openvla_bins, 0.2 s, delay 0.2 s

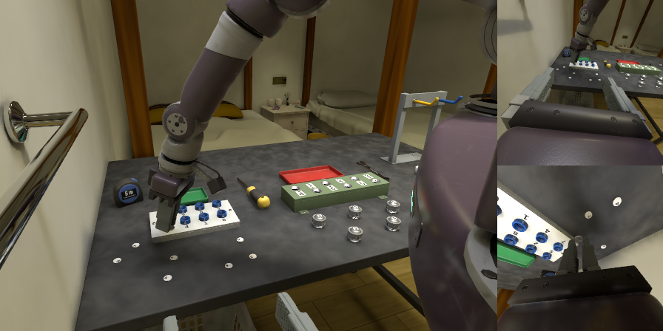R -167 114 618, -27 87 42, -23 37 -90, 14. L -14 141 268, -34 -29 89, 94 -5 35, 94. Camera 411, 0 -92 -38

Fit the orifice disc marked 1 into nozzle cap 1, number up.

142 125 157 125 144 128 0 128 128 128 128 128 128 255
